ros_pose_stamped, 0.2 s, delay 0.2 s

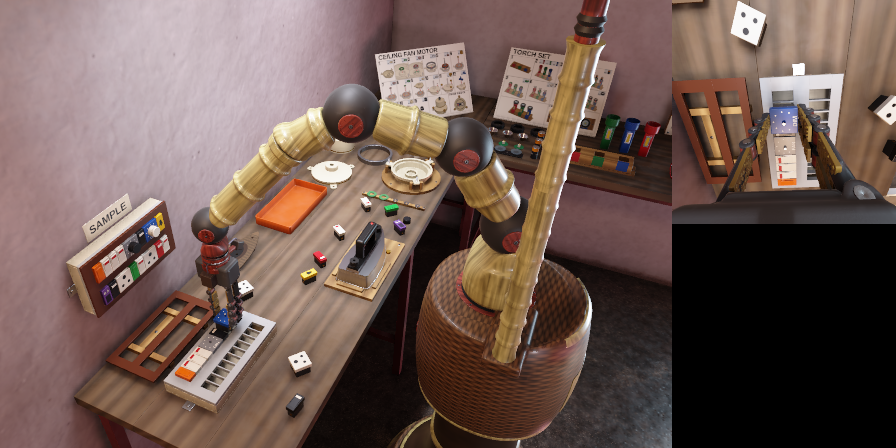R 637 256 90, 0 -1 -100, -100 0 0, 43. Base. Camera -47 1026 1122, 35 -72 -61, -90 -44 0
pose: {position: {x: 0.6369, y: 0.2556, z: 0.0897}, orientation: {x: 0.707, y: -0.707, z: 0.002, w: 0.002}}
gripper: {position: 0.0429}
base: {forward: 0.0000, left: 0.0000, turn_left: 0.000}

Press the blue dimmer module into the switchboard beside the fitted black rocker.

pose: {position: {x: 0.6376, y: 0.2554, z: 0.0717}, orientation: {x: 0.707, y: -0.707, z: 0.002, w: 0.001}}
gripper: {position: 0.0328}
